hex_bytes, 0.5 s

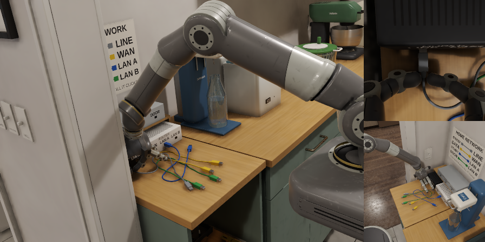R -240 641 1123, -20 94 27, 72 -5 70, 8, tips 0 -17 158, 30 124 157, 0 14 160, -30 125 157. Base. Camera 662, -4 38 92, 99 10 0

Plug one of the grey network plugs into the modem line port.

800800800800800800FFF80082A7E88007CC82E8007AB7E18007D4824800800800
